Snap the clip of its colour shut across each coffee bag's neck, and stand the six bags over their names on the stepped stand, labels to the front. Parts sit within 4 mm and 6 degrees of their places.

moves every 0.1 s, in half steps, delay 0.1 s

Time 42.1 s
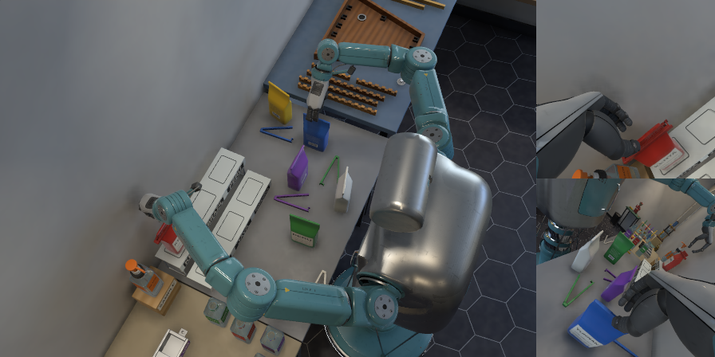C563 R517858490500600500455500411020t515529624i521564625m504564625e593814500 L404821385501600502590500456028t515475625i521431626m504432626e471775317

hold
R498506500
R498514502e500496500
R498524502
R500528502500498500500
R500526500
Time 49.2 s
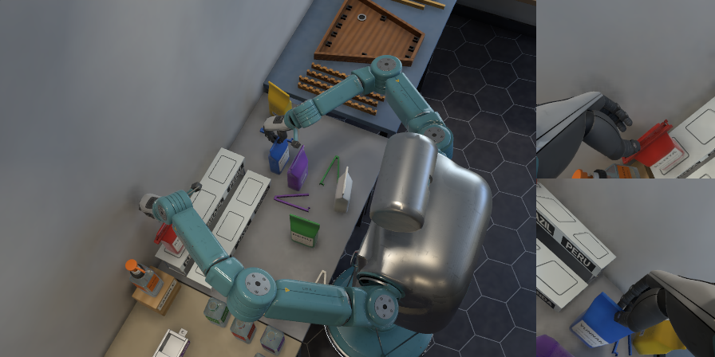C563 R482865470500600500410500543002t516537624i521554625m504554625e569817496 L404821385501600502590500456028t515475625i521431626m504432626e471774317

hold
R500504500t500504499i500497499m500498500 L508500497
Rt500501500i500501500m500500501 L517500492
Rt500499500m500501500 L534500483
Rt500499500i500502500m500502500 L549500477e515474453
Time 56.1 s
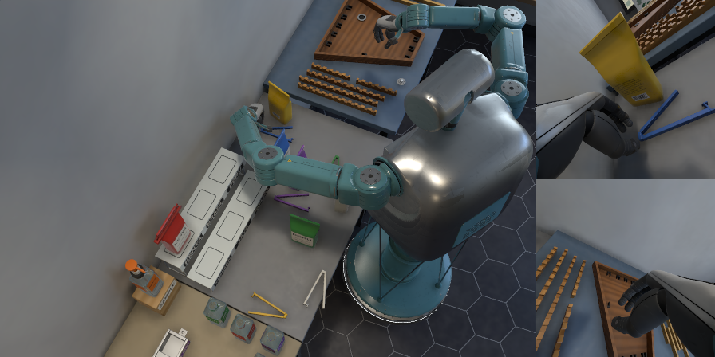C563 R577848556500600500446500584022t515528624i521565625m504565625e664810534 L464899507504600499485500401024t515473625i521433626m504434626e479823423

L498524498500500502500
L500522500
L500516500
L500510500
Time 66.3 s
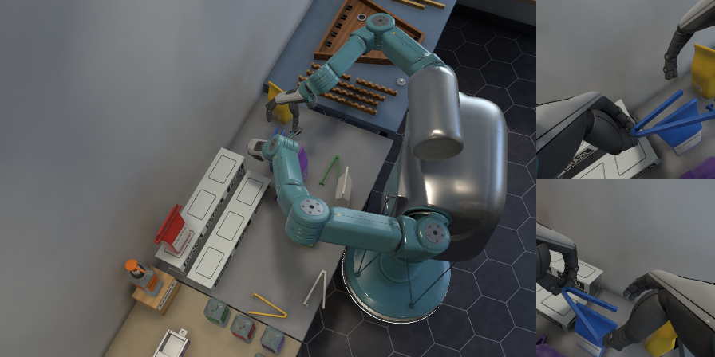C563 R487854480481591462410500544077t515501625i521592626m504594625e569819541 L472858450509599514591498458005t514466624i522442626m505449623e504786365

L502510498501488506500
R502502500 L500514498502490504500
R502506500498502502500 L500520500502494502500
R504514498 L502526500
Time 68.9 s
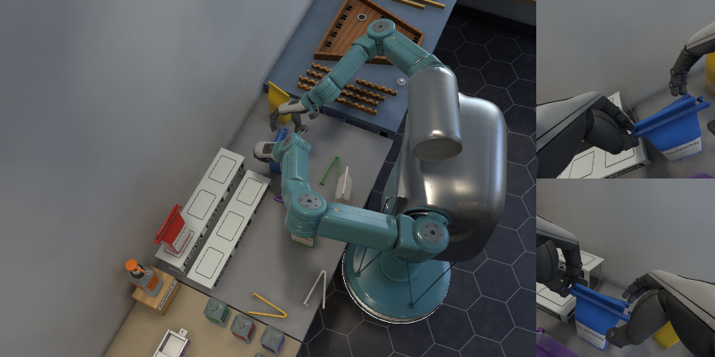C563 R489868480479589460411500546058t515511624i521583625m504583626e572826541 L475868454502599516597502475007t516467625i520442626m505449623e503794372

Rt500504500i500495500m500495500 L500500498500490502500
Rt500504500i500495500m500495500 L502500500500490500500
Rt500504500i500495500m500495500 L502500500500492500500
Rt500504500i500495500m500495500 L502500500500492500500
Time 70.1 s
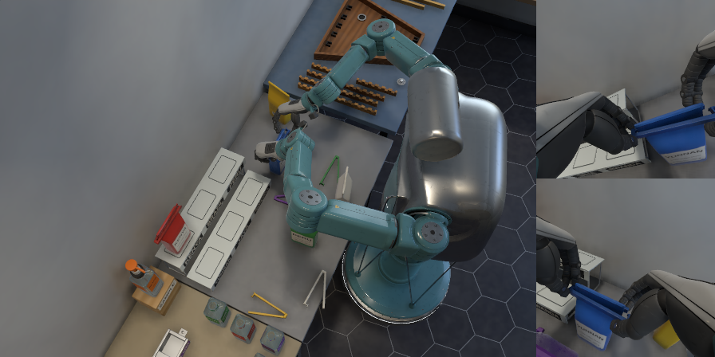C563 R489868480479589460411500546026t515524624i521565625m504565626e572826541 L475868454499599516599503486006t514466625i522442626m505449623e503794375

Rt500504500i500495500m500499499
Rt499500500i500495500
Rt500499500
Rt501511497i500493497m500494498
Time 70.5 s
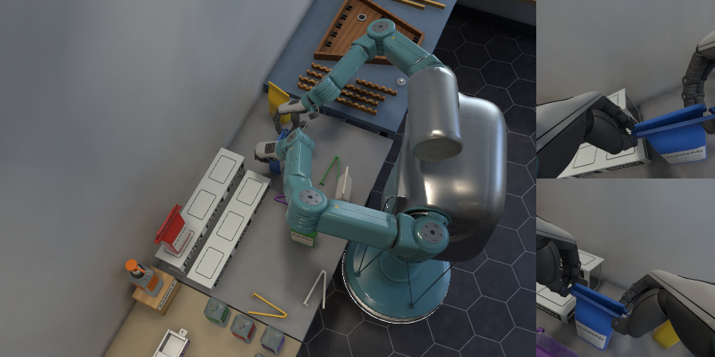C563 R489868480479589460411500546021t515526625i521561626m504563625e572826541 L475868454499599516599503486006t514466625i522442626m505449623e503794375

R500500500500498500500t503528491i499485494m500489497
Rt505540482i499477488m501485494
R500500502500500500500t504538482i499476488
Rt504536483i499475488m501486494
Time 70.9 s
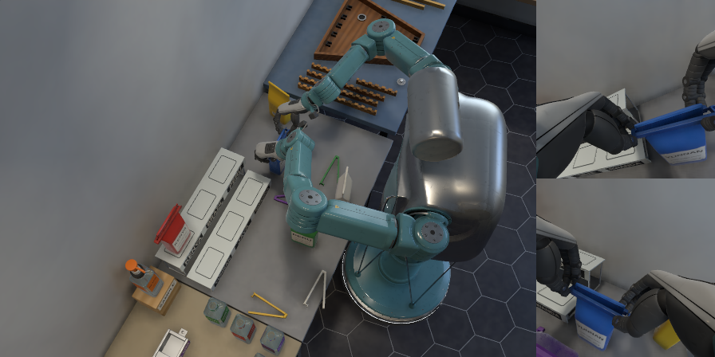C563 R489868480479589460411500546010t516533623i520558624m505558624e572826541 L475868454499599516599503486006t514466625i522442626m505449623e503794375

hold
R500500500
hold
hold
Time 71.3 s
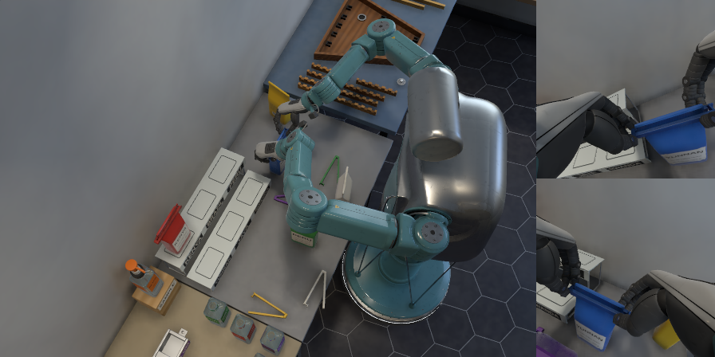C563 R489868480479589460411500546010t516533623i522557625m505558624e572826541 L475868454499599516599503486006t514466625i522442626m505449623e503794375

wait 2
Rt502523491i498484493m500491496 Lt504490497i499511496
Rt500506498i499496498m500498499 Lt501498499i500503499
Rt500499500i500501500m500501500 Lt500501500i500499500m500499500
Rt500499500i501502500m500502500 Lt500501500i500498500m500498500
Rt500499500i501502500m500502500 Lt500502500i500498500m500497500
R500498500t500498500i500502500m500502500 Lt500502500i500498500m500497500
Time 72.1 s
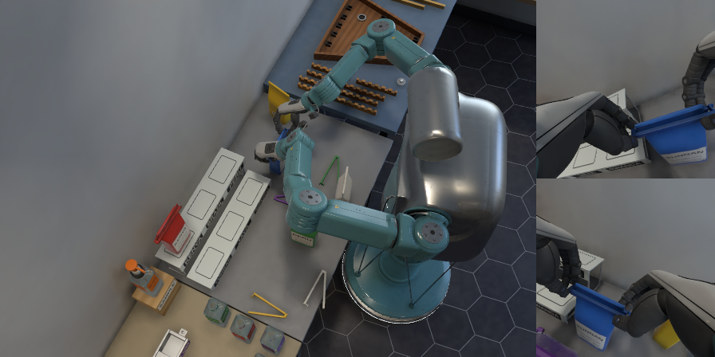C563 R489868480479589460411500546015t516530624i522560625m505560625e572826541 L475868454499599516599503486009t514468625i522440627m505448623e503794375

R502492502t500494500i500507500m500507500 Lt501506500i499493499m500491501
R502482504 Lt501506500i499493499m500488502
R503464506t500496501i500506501m499506501 L502500502498502500500t501504500m500489502
R505448511 L505502509498506500500t500501499
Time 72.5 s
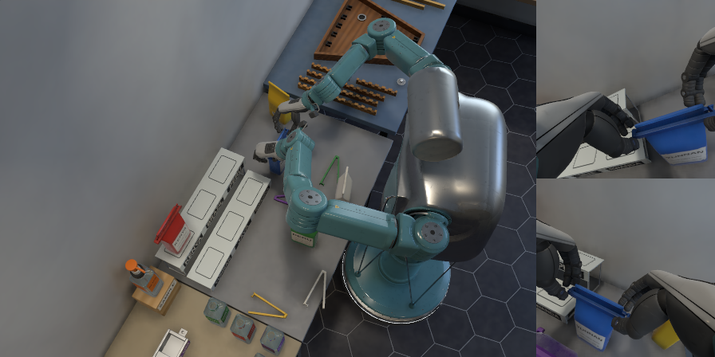C563 R489866481479589460411500546026t516526624i522566625m505566625e572824542 L475868454499599516599503486023t515474625i521434626m505438624e504794375

R508448521 L509502515496510500500i500500499
R509456533t500501500i499500500 L512502523494514501500i500501500
R513474552 L515502532490520501500m499499500
R515488566 L518502538488526501500
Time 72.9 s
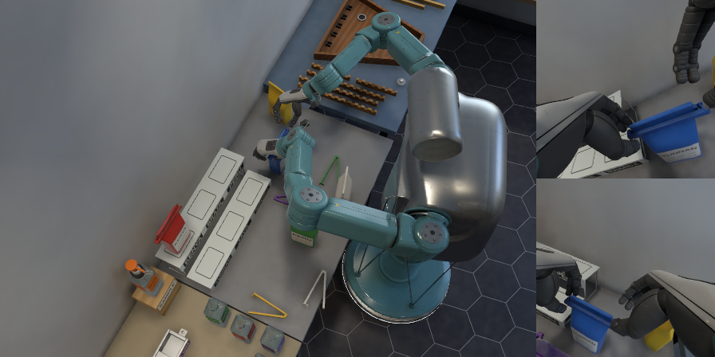C563 R490856486479589460411500546028t516525624i521568626m504568626e577819545 L477868458500599512598502478025t515474624i521433625m505434625e504794379

R517498570 L522502540488528501500
R514500562 L522504540490526503500e509514531
R509500545 L518504536492522503500e506524523
R505500529 L513502528492518501500e504522519
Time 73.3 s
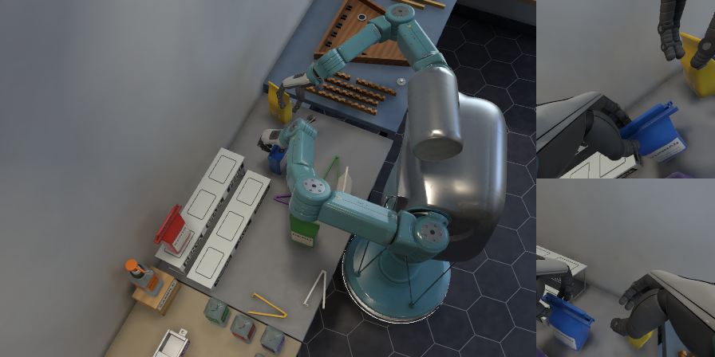C563 R494855499479589460411500546028t516525624i521568626m504568626e587816549 L482869466501600504592501460025t515474624i521433626m504433625e506797385

R503500514 L508502519494512501500e503520510
L505502511496508502500e501514506
L504500504
hold
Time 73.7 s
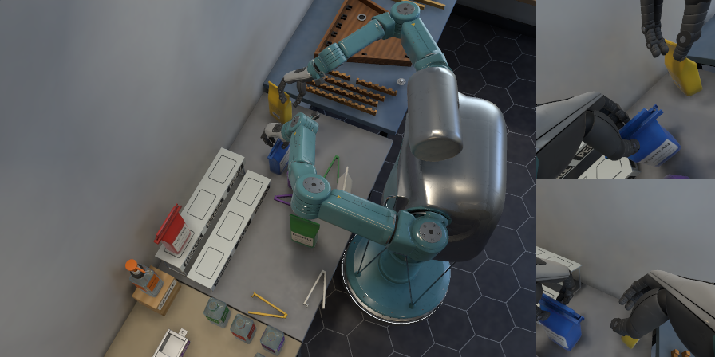C563 R494855502479589460411500546028t516525624i521568626m504568626e588815549 L483869469500600499588500453025t515474624i521433626m504433625e507800387

hold
hold
Lt500496500i500506499m500505500
hold
Li500506500
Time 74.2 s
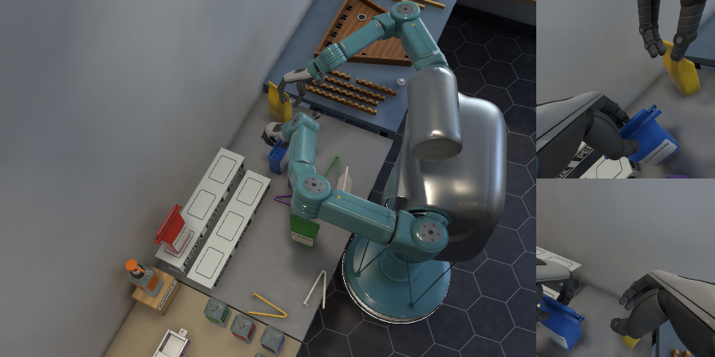C563 R494855502479589460411500546028t516525624i521568626m504568626e588815549 L483869469500600499588500452019t515471624i521437625m504437625e507800387

Lt500497500i500504500m500505500
Lt500497500i500504500m500505500
Lt500497500i500503500
Lt500498500m501500500
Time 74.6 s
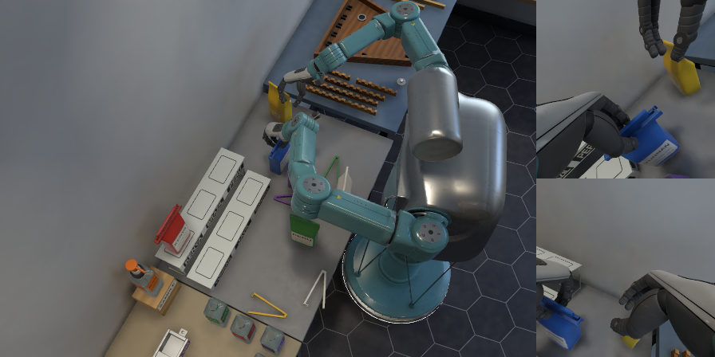C563 R494855502479589460411500546028t516525624i521568626m504568626e588815549 L483869469500600500588500452014t515469624i521441626m504441626e507800387

Lt501491498i500505498m501502499
Lt502484495i499510496m501504497
Lt502482494i499511495m500506497
L500498500t502482494i499512496m500507497
L500494500e498506496
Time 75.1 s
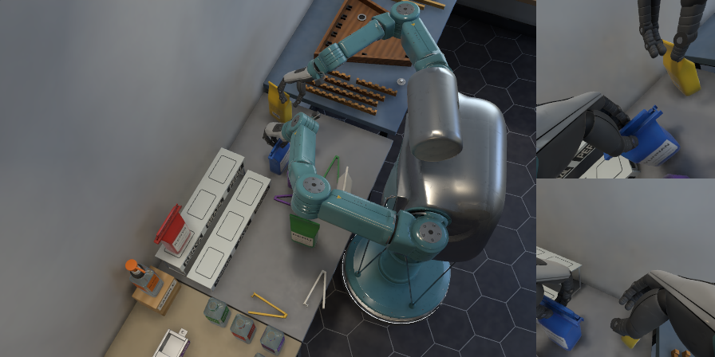C563 R494855502479589460411500546028t516525624i521568626m504568626e588815549 L483869469500600499588500453011t515467624i521441625m504441625e507800387

L500488500e497510492
L500486500e497510492
L500478500e497506492
L498470498e497502494
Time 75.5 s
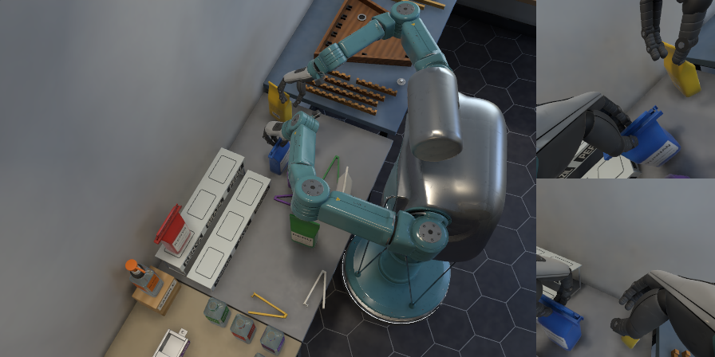C563 R494855502479589460411500546028t516525624i521568626m504568626e588815549 L483867469500600500588500452011t515467624i521442625m504441625e506802385

L495458493e494504483
L490448483e491506475
R500500500 L479446468
L471450453
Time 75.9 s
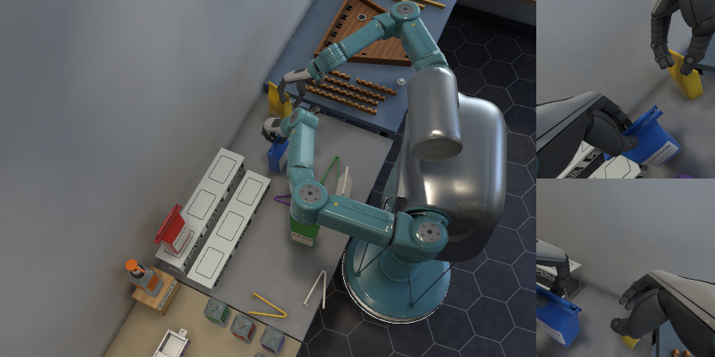C563 R494855502479589460411500546028t516525624i521568626m504568626e588815549 L482858467500600500588500452011t515467624i521442625m504441625e504802380

L462454438
L455456427
L452460419500498500500
L449466414e494482421
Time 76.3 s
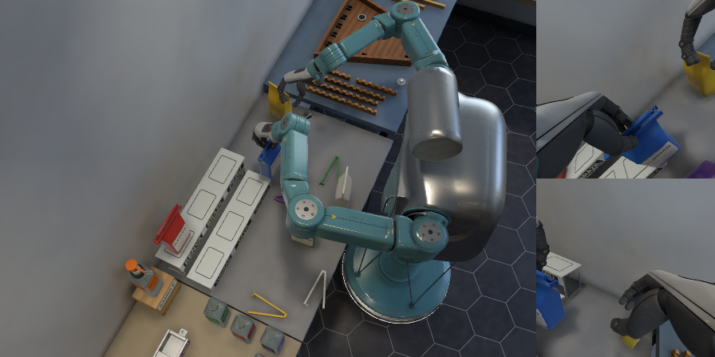C563 R494855502479589460411500546028t516525624i521568626m504568626e589815549 L474849453500600500588500453011t515467624i521442625m504441625e501798366

L447474414e498486423
L447482412e502492424
L447488412e506496424
L445492410
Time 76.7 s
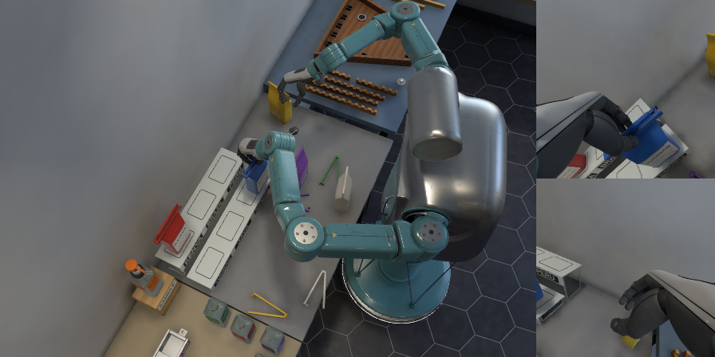C563 R494855502479589460411500546028t516525624i521568626m504568626e589815549 L463844435499600500588500453011t515467624i521442625m504441625e502796350

L445496410500498498500
L445498410
L445500410
L447500410
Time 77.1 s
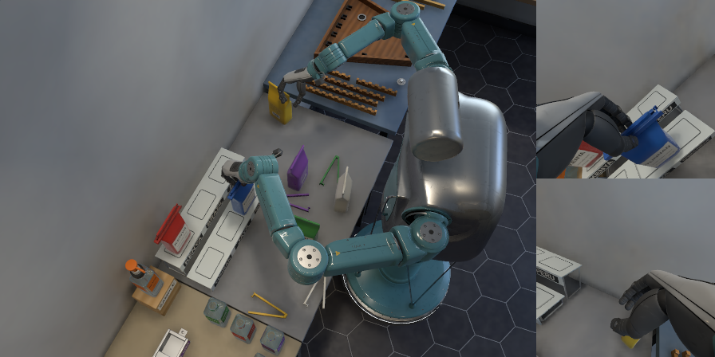C563 R494855502479589460411500546028t516525624i521568626m504568626e589815549 L451843417500600500589500454011t515467624i521442625m504441625e504798337

L447500410500498502500e515502453
L445500410
L445498410
L447498412
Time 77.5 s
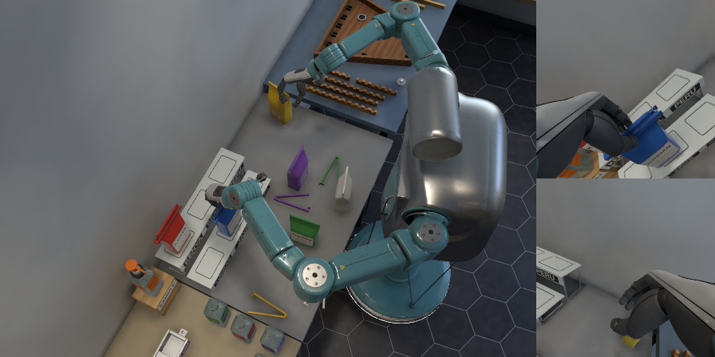C563 R494855502479589460411500546028t516525624i521568626m504568626e589815549 L440844398500600500589500455011t515467624i521442625m504441625e507799328

L448500416
L454502423
L461504434
L469510449498498500500
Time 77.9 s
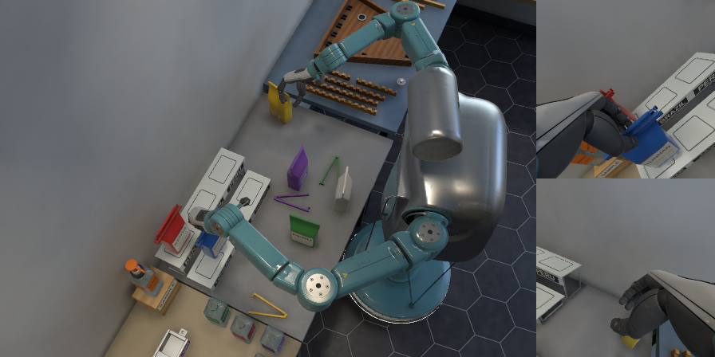C563 R494855502479589460411500546028t516525624i521568626m504568626e589815549 L430844381500600500589500455011t515467624i521442625m504441625e508802325

L477520466
L488528481e502508498
L495530489e502506496
L498522496
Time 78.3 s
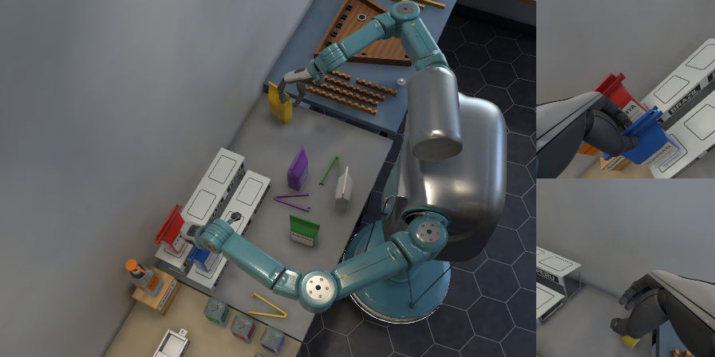C563 R494855502479589460411500546028t516525624i521568626m504568626e588815549 L426848374500600499589500455011t515467624i521442625m504441625e508803325

L498514500
hold
L500500500
L502498500
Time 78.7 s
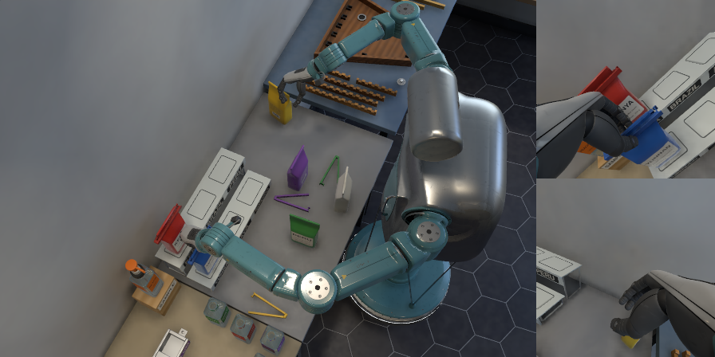C563 R494855502479589460411500546028t516525624i521568626m504568626e588815549 L425851374500600499589500455011t515467624i521442625m504441625e508804325

hold
hold
hold
L500504500502500500500
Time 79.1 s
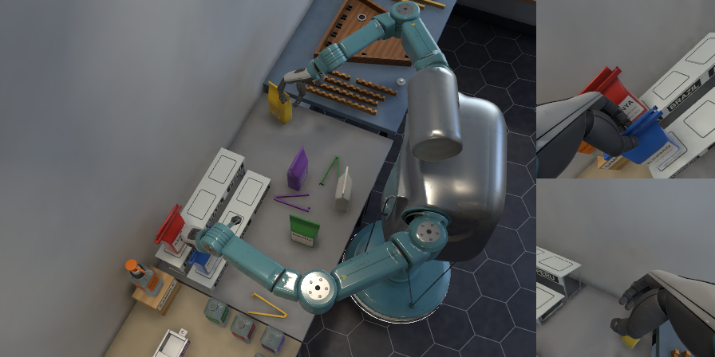C563 R494855502479589460411500546028t516525624i521568626m504568626e588815549 L425851374500600499589500455011t515467624i521442625m504441625e508804325

L498510502
L498516502504502498500
L498516502
L498516502
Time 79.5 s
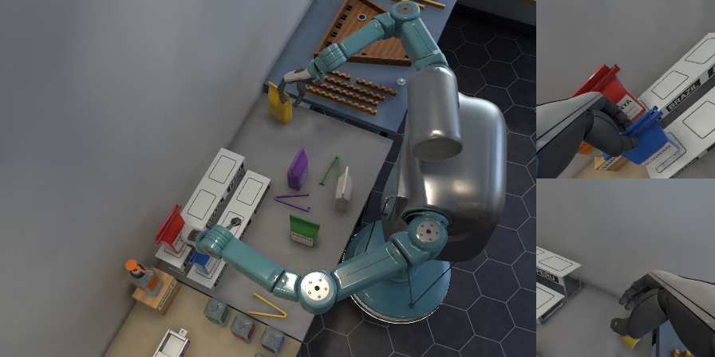C563 R494855502479589460411500546028t516525624i521568626m504568626e588815549 L425854374501600501589500455011t515467624i521442625m504441625e508806325

L500514502
L500510500
L500508500
hold
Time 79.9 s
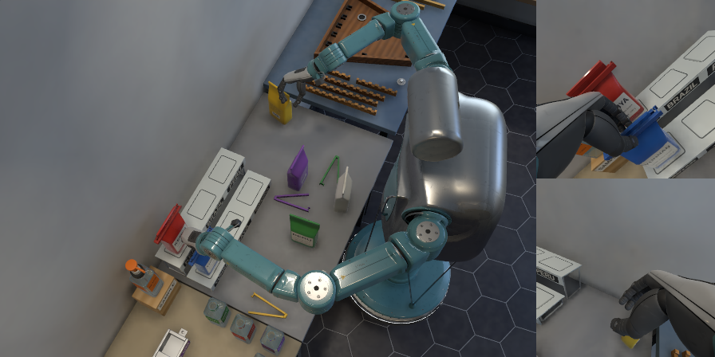C563 R494855502479589460411500546028t516525624i521568626m504568626e588815549 L425856374500600502589500454011t515467624i521442625m504441625e508807326

hold
hold
L500502500t501487496i499509497m500504499
L500502500500498500500t500496499i500503499m500501500
Lt500501500i500499500m500499500
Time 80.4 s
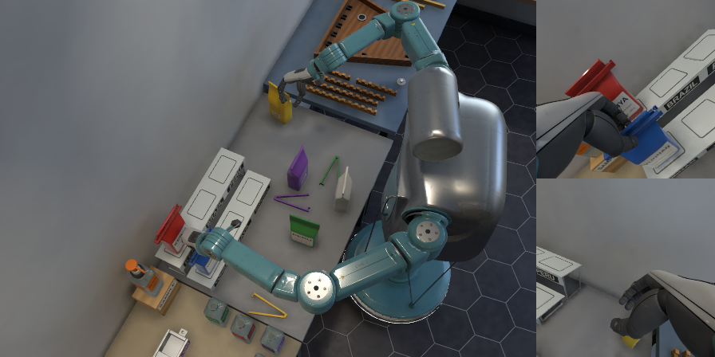C563 R494855502479589460411500546028t516525624i521568626m504568626e588815549 L425857374501600502589500455012t515468624i521441626m504441626e508807326

L500500498500500500500t500501500i500499500
Lt500502500i500498500m500498500
L500498500t500502500i500498500m500498500
L500490500t500506500i500493500m500493500
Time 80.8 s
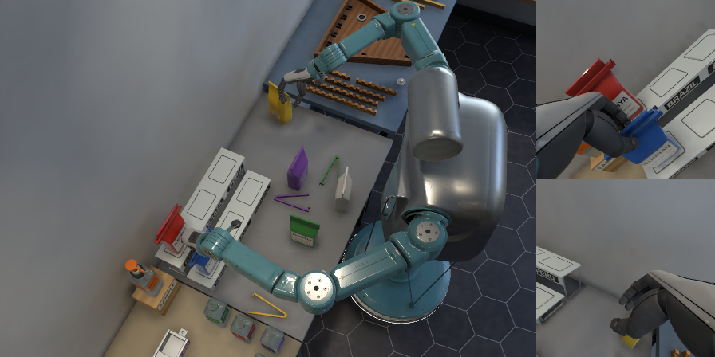C563 R494855502479589460411500546028t516525624i521568626m504568626e588815549 L425857374501600502589500455016t515470624i521439626m504439626e508807326

L500478500i500492500m500493500
L500456500t500503500i500494500
L500438500
L500428500
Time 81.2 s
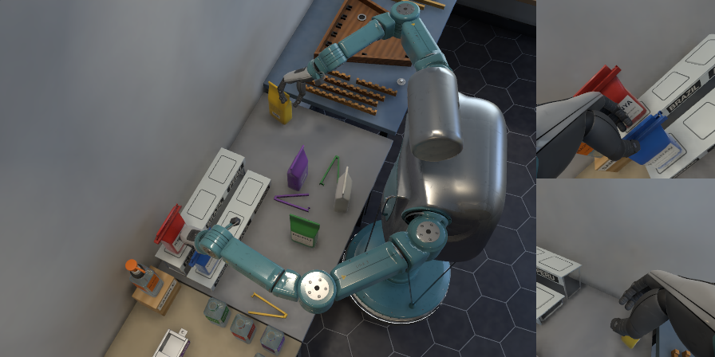C563 R494855502479589460411500546028t516525624i521568626m504568626e588815549 L425849374500600502589500455028t515475624i521432626m504432626e508804326

L502430500
L510444499e505470494
L525460495
L548482487
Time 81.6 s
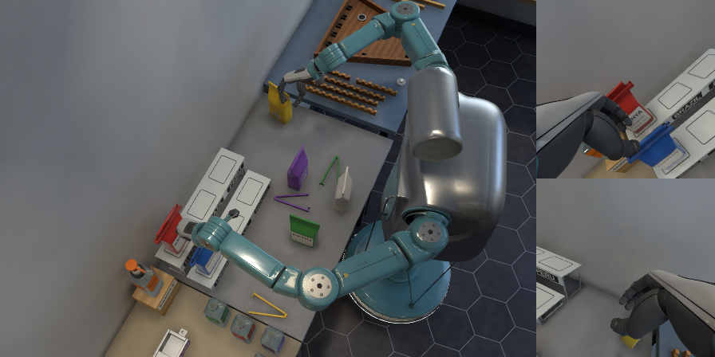C563 R494855502479589460411500546028t516525624i521568626m504568626e588815549 L427837374500600501589500455028t515474624i521432626m504432626e509798324

L566498485
L566520487
L553534489
L533534493
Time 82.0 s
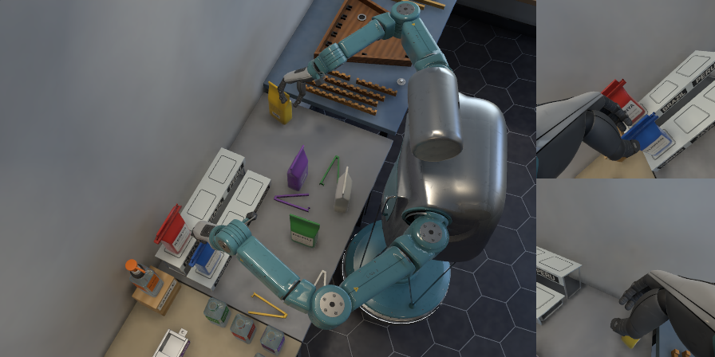C563 R494855502479589460411500546028t516525624i521568626m504568626e589815549 L440840371500600501589501455028t515474624i521432626m504432626e516800313

L517524496
L506514499
L502506500
hold
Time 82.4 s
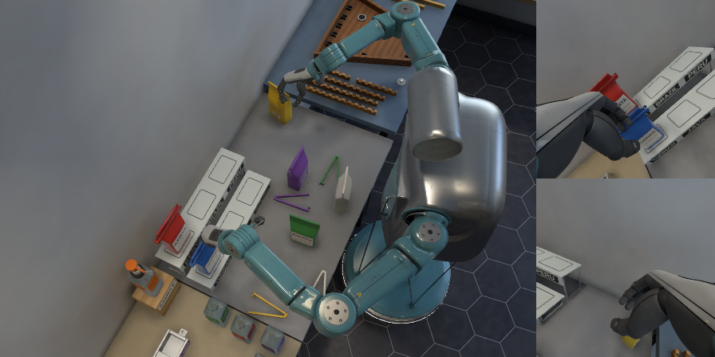C563 R494855502479589460411500546028t516525624i521568626m504568626e589815549 L442843371501600502589500455028t515474624i521432626m504432626e517802311

hold
B499503498
B498512493
B496525485
B495538477
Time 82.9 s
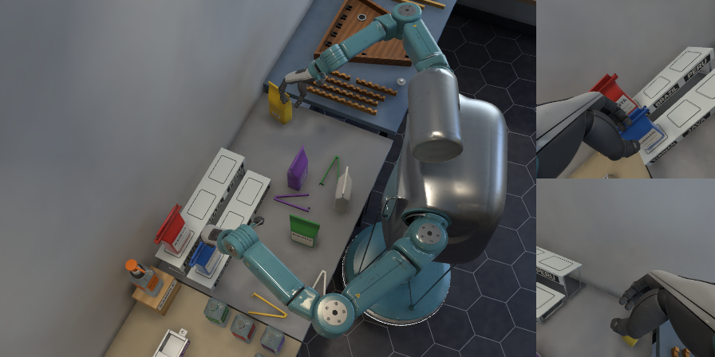C563 R496856500478589460412500548028t516525624i521568626m504568626e591815544 L441843370501600501588500453028t515474624i521432626m504432626e515801308

B493549471
B492557467
B492561464
B492562463
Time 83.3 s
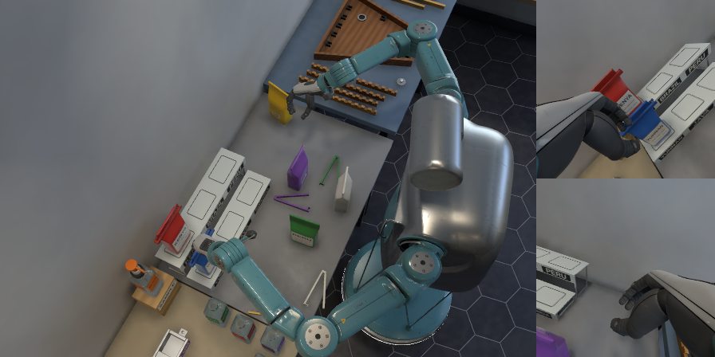C563 R502855486475589463417500556028t516525624i521568626m504568626e602815521 L435843361501600501583500445028t515474624i521432626m504432626e502801293

B492560465
B492555468
B493547472
B495537477
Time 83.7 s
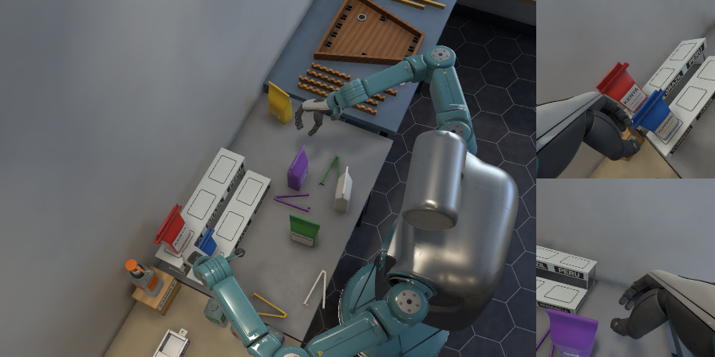C563 R507855471471589466423500564028t516525624i521568626m504568626e610815496 L428843354501600502577500437028t515474624i521432626m504432626e489801279

B496525484
B498512492
hold
hold
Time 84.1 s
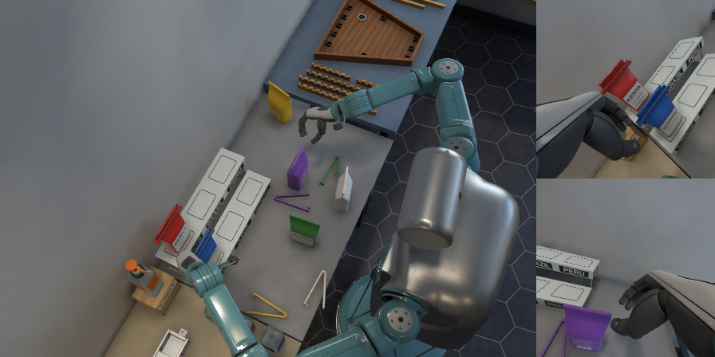C563 R509855467470589467425500566028t516525624i521568626m504568626e612815489 L426843352501600501575500434028t515474624i521432626m504432626e484801276

hold
hold
hold
hold
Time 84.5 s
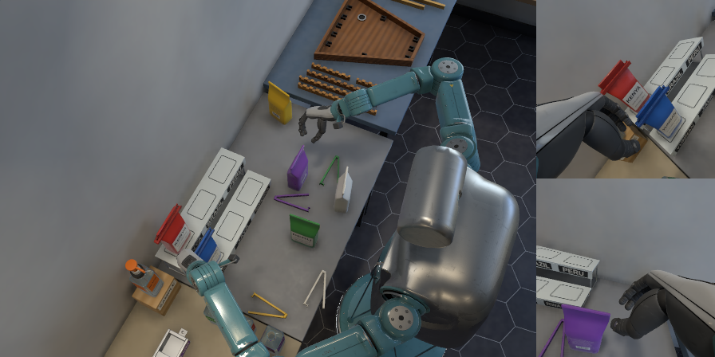C563 R509855467470589466425500566028t516525624i521568626m504568626e612815490 L426843353501600501575500434028t515474624i521432626m504432626e484801276

R506506503502500498500i500498500m500499500
R512516503504498496500t500503500
R523530506509498493500t500508499i500494499m500497499
R535544510513496489500t500502500i500498500m500499500
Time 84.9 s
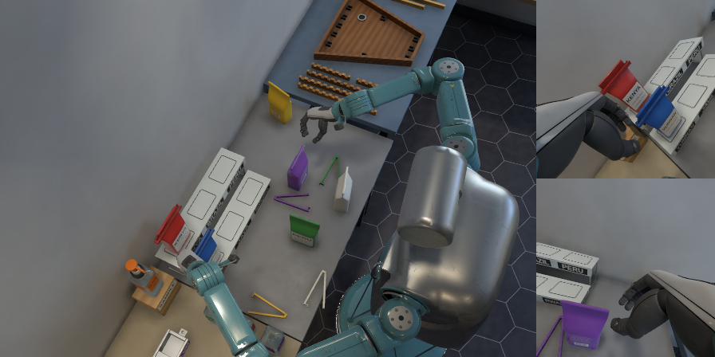C563 R511858468473591469425500566023t516528624i521565625m504567625e613815489 L426843353501600501575500434028t515474624i521432626m504432626e484801276

R549562513518496484500t499499500i500501500
R559574516520496482500
R565582517522494480500
R564584519524494480500
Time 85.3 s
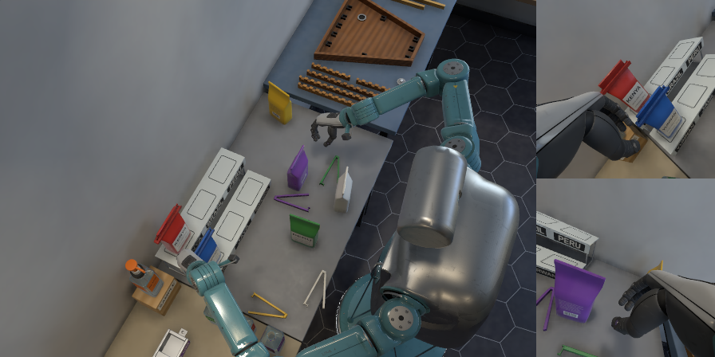C563 R523873471485597481422500563024t515527624i521566625m504566625e619816488 L426843353501600501575500434028t515474624i521432626m504432626e484802276

R561586516524494480500
R555584514522494482500
R539576510515496488500
R523566506
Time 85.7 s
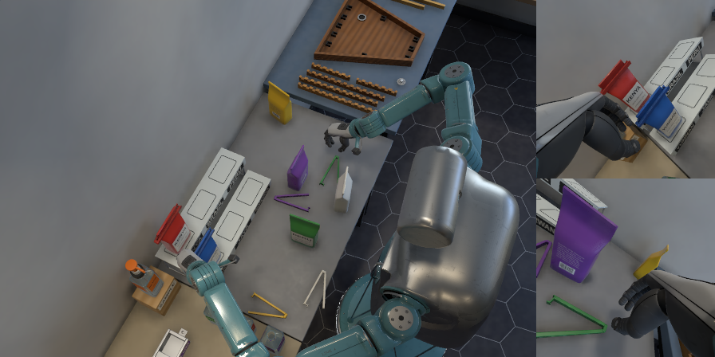C563 R535890475497600496420500560024t515527624i521566625m504566626e622819487 L426843353501600501575500434028t515474624i521432626m504432626e484802276

R510548503502500498500
R502530500
R498514500
hold
